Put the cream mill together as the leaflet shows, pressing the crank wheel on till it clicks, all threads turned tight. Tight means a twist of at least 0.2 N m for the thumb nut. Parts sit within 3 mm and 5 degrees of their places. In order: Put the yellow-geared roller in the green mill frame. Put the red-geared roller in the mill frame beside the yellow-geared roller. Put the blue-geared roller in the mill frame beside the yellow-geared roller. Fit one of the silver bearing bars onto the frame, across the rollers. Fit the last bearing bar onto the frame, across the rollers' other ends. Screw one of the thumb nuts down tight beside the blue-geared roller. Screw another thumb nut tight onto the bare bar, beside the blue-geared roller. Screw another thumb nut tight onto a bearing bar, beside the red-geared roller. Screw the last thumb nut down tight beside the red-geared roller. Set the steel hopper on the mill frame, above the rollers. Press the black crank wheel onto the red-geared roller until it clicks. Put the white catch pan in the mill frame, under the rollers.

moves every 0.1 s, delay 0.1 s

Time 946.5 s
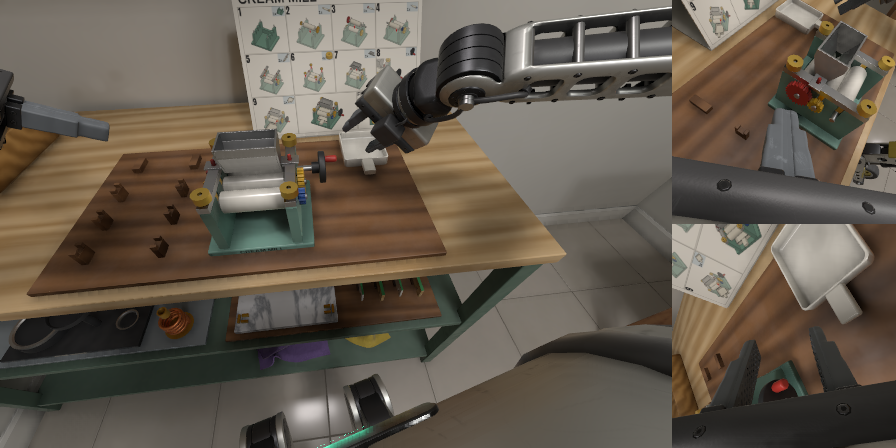C550 R507568362463569562586550496046e596514311 L420547332569557544554500416000e372526237 E481550

R512517509518492466500
R511520507514494468500e475501519
R508517505509496476500e480505515
R505514503505498485500e487503510
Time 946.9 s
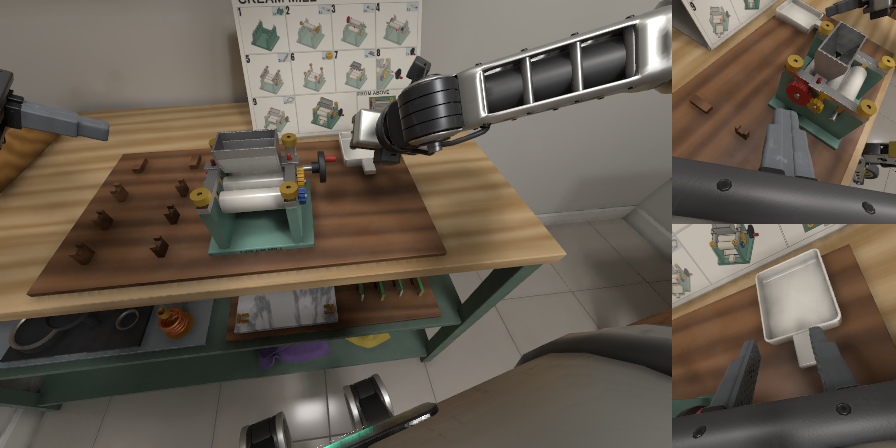C550 R512575365486565575599506513046e586514319 L420547332569557544554500416000e372526237 E481550

R503508501502499493500e492502505
Re498500501
hold
hold
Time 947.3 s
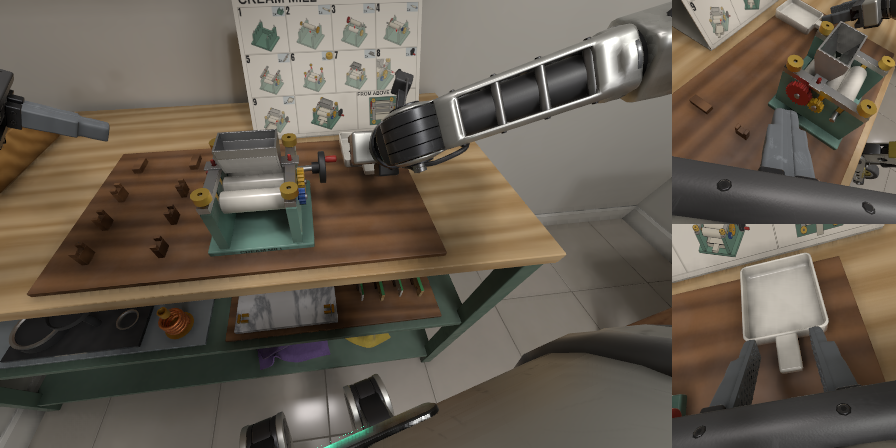C550 R512577365490564576599499514046e584514320 L420547332569557544554500416000e372526237 E481550

hold
hold
hold
L499501500
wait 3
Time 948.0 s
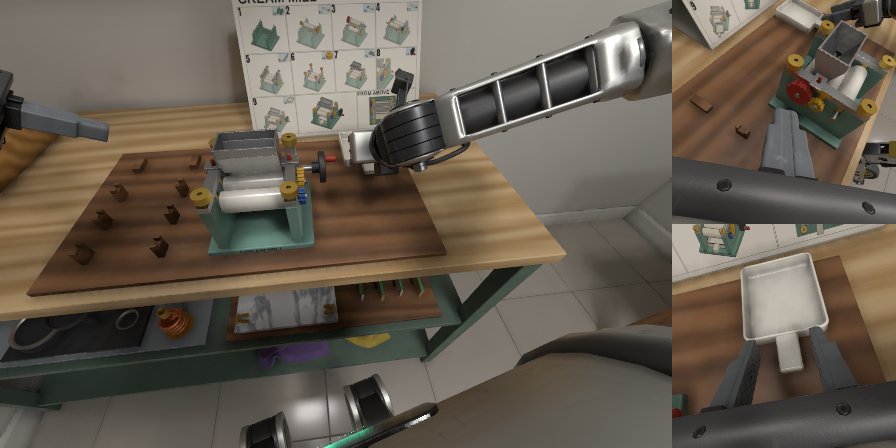C550 R512577365490564576599500514046e584514320 L420547332569557544554500416000e372526237 E481550

R500506502
R500512503
R500517505
R500519506500501500500
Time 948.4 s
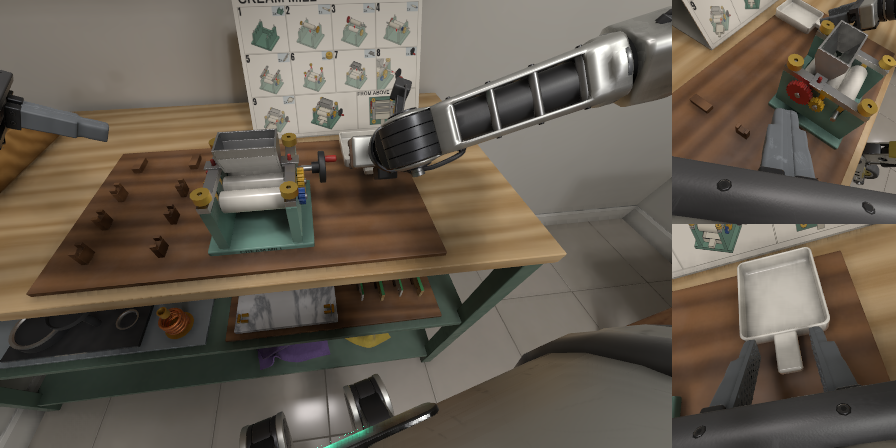C550 R512582367490564576599500514046e583516321 L420547332569557544554500416000e372526237 E481550

R500515505
R500509503
hold
hold
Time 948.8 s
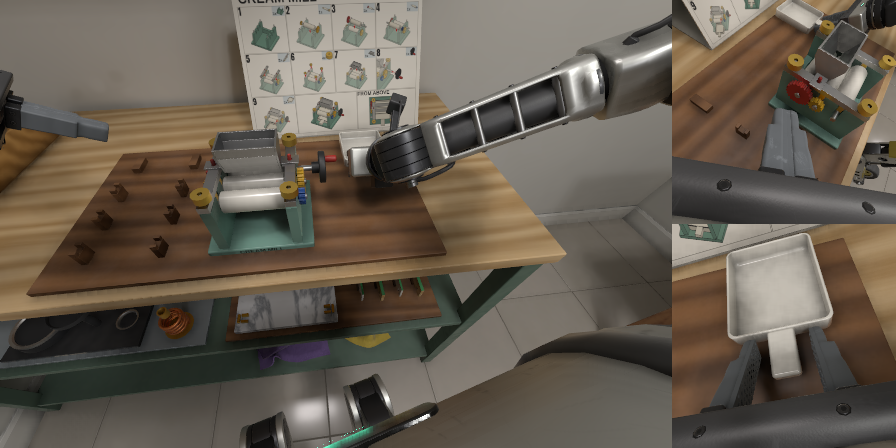C550 R512586368490564576599500513046e582519322 L420547332569557544554500416000e372526237 E481550

R500500500500500500460
R500500500500500500460
R500500500500500500460
hold
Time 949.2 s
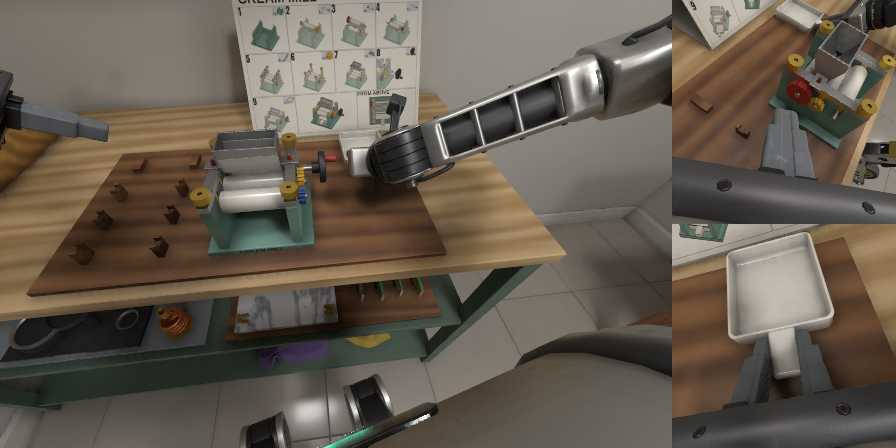C550 R512586368490564576599500513024e582519322 L420547332569557544554500416000e372526237 E481550

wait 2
R502497500
R505494500
R509487501e515501492
R511482502
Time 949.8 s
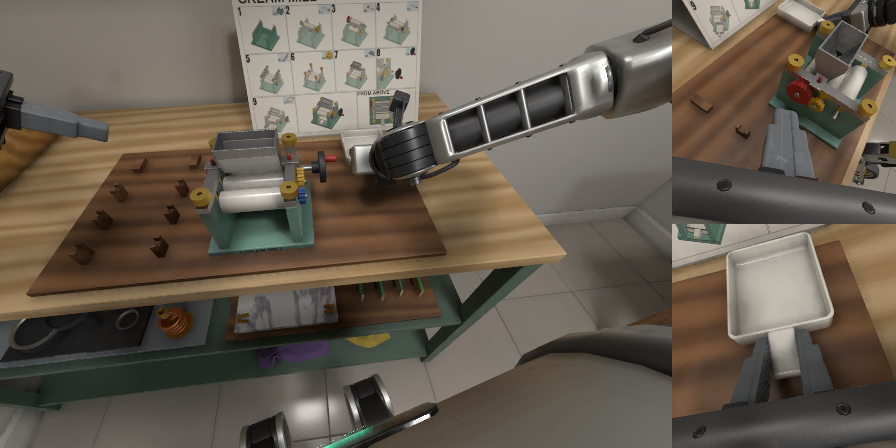C550 R515584368490565576599500513024e586519320 L420548332569557544554500416000e372526237 E481550

R510482502
R506485501
R503491500
hold
